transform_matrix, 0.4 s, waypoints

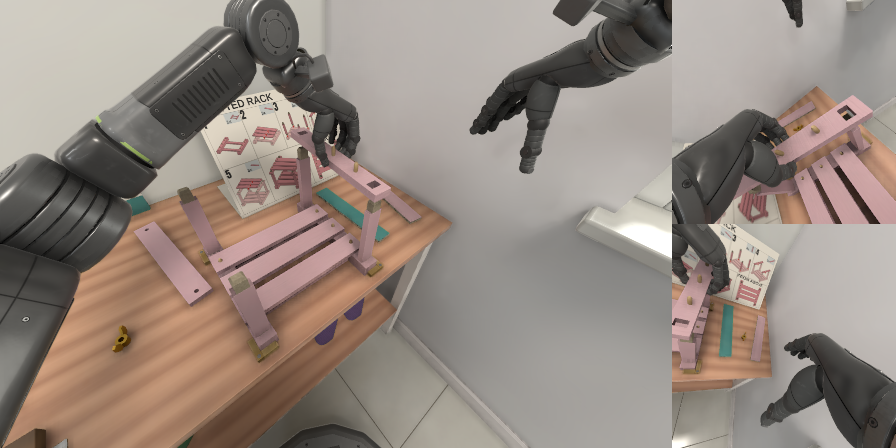R 467 -328 1088, 0 0 -100, 100 0 0, 96, tips 15 -12 123, 21 106 124, 4 106 125, -13 107 122, -28 104 102. L 581 -94 1016, -1 0 -100, -44 90 0, 30, tips 14 -24 124, 21 -69 125, 4 -70 125, -13 -69 122, -27 -67 109. Base. Camera 165 -18 1262, 69 -14 -71, -17 -99 3
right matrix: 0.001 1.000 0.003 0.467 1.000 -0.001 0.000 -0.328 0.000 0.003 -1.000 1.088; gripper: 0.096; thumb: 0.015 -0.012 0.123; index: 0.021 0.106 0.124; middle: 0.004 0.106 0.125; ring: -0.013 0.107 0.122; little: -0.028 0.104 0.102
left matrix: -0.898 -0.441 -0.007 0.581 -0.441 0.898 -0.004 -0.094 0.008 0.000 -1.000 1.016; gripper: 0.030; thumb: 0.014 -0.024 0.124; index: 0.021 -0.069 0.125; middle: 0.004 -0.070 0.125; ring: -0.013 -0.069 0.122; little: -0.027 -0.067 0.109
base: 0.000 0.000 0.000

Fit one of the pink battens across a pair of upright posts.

right matrix: 0.001 1.000 0.004 0.467 1.000 -0.001 0.000 -0.328 0.000 0.004 -1.000 1.088
left matrix: -0.897 -0.441 -0.002 0.582 -0.441 0.897 -0.005 -0.096 0.004 -0.004 -1.000 1.012; gripper: 0.015; thumb: 0.014 -0.046 0.118; index: 0.021 -0.057 0.122; middle: 0.004 -0.063 0.123; ring: -0.012 -0.066 0.121; little: -0.027 -0.068 0.109
